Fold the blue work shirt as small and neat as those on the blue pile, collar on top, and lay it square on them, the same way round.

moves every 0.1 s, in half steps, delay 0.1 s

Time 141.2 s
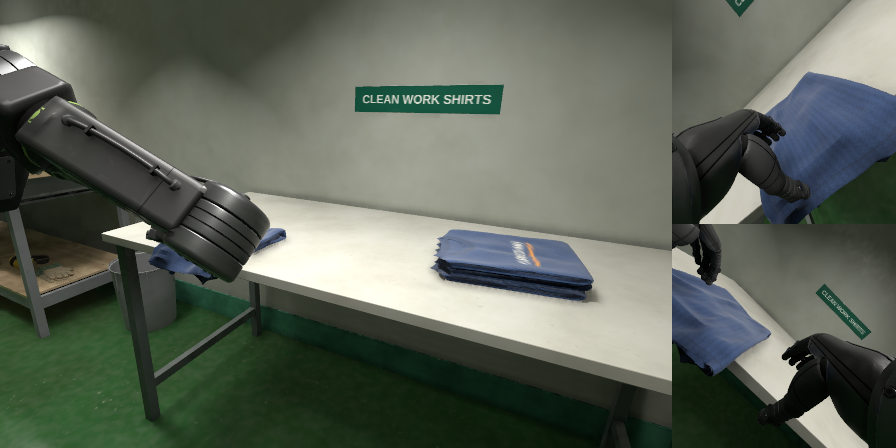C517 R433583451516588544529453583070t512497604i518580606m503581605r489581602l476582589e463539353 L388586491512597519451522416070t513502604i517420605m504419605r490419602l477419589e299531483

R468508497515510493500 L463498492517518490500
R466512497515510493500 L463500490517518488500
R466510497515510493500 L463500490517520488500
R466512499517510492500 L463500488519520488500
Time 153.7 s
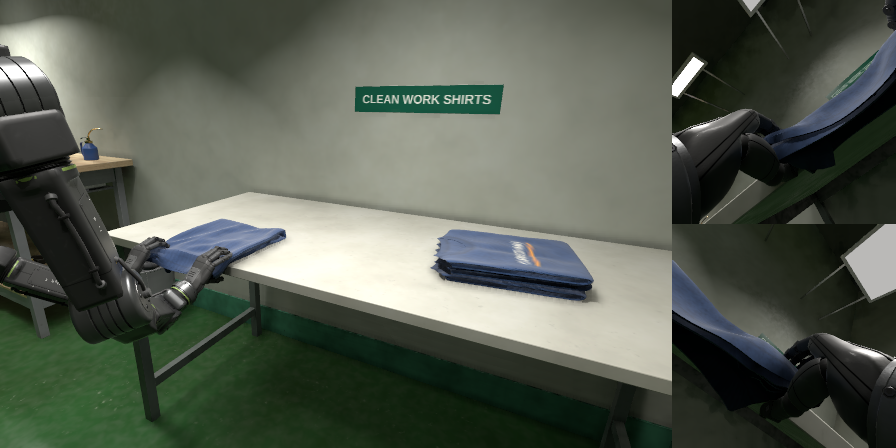C517 R422605479551526582513403522055t513507605i518574605m503575605r489573602l477573592e413577376 L372607503543521588490598481029t514476603i517437605m504433605r490434602l476431592e297576434

Rt501520497i500488499m500493499r500496500l500497500 L498494496t499515501i500493500m500497500r500496500l500497500
R498496496t501518496i500487498m500490499r500492500l500493500 L498494496t499509501i500497500m499500500r500499500l501500500
Rt500509498m500490500r500489500l500489500 L498494496r500499500
R498496496t500502500i500495500m500492500r500490500l500492500 L500492498t500499500i500503500m500502500r500503500l500502500
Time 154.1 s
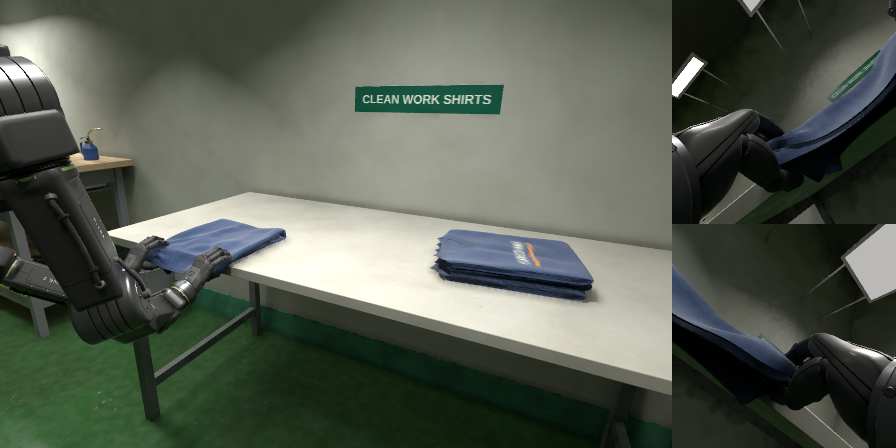C517 R422604479551526582513403522019t514529602i518558604m503564604r489564602l477565592e413577376 L372606503543521588490598481044t512488604i517433605m503432605r490432602l477431592e296576434

Rt499496501i500500501m500497500r500496500 L500492498t500494500i500502500m500500501r500506500l500505500
R498496498t499491502i500503501r500501500l500501500 L500492498t501487499i500505500m500502500
Rt499489502i500505501m500502501r500503500l500503500 L498492496t502480496i500509499m500505499r500504500l500504500
R498496496t499494502i500502501m500499501r500501500l500501500 Lt502480495i500511499m500507499r500503500l500504500
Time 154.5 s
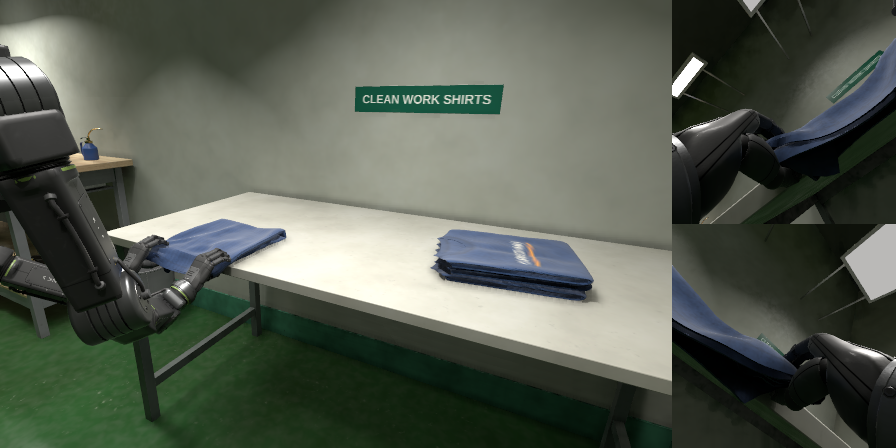C517 R421604479551526582513403522027t513521604i518560605m503561605r489561603l477563592e413577376 L372605502543521588490598481027t513476603i517438605m503435605r490438602l477436592e295576434

R500496496r500499500 L498494496t501485495i500510498m500507499r500505500l500505500
R500496496t500502500i500497500m500497500r500496500l500497500 L498494498t500491497i500508498m500506499r500506500l500506500
R498496496t500506499i500496499r500493500l500493500 L498492498t500494499i500507499m500505500r500505500l500505500
R498496498t501513497i500493498m500496499l500493500 L498492498m500504500r500504500l500504500
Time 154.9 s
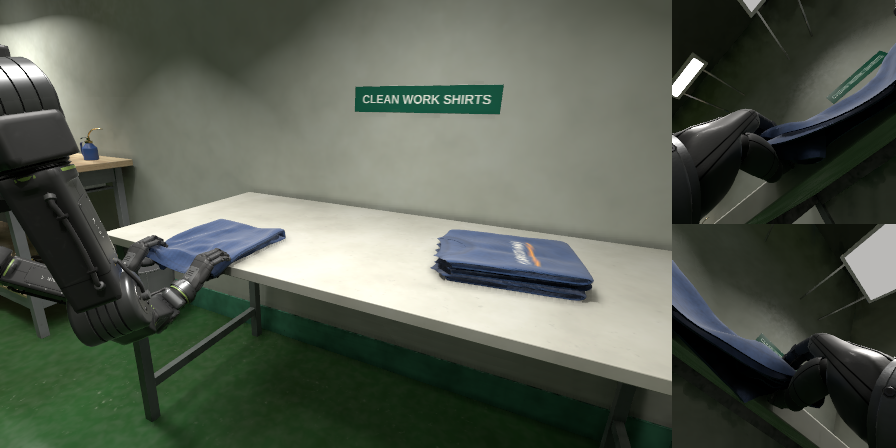C517 R421604478551526582513403522025t513521604i518559605m503559606r489558603l477560592e413577375 L372604502543521588491598481008t514464600i517446604m503443604r490444602l477442592e294576434

R498496498t502519494i499490497m500495498r500496500 L498494496t500494498i500507498m500504499r500503500l500503500
R498496498t502518494i499490498m500495498r500498500 L498494496t500492497i500509497m500504499r500504500l500504500
R498496496m500496499r500498500l500498500 L498494496m500504499
R498496496i500493498m500497499r500497500l500498500 L498494498
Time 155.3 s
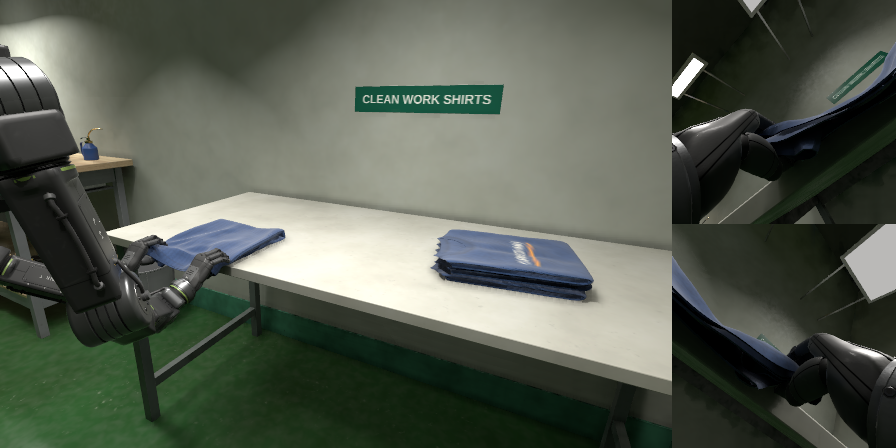C517 R421603478551525582513403522006t513535601i517552604m503555604r489554603l477555592e413577375 L371603502543521588490598481005t514463601i518446604m503446604r489447603l477447592e293576433

Rt501509497i500492498m500496500l500497500 Lt500492497i499509498r500502500
Rt501510497r500497499 Ll500501500
Rt501510496m500496499l500498500
Rt501511496i500490497m500496499r500497500l500498500 Lt500491496i500510497m501504499r500502499l500502500
Rm500495499r500497500l500498500
Li500510497
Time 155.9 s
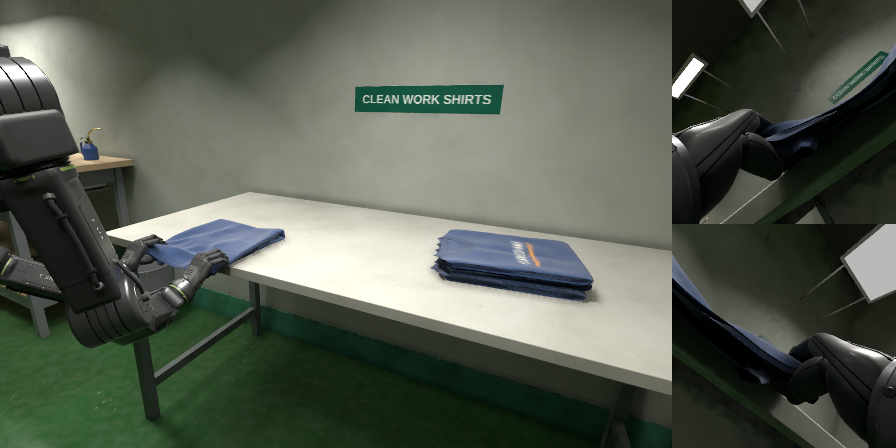C517 R421603478551525582513403522004t514535602i518552605m503552605r489550603l477550592e413577374 L371603502543521588490598481004t514463601i518447605m504447604r489449602l477449592e293576433

Rt501512495i499489497l500498500 Lm500504499r500502500
Rr500498500
Rm501495498 Lt500490496i500511497
Rt501513494i500489496r500497500
Rt501514494l500499500 Lm500504499l500501500
Lt500489496r500502500
Ri499489496 L500498498i499511496m500505498
Ll500501500
R500492498498500500500m500495498 L500492498498498500500t500488495r500502499
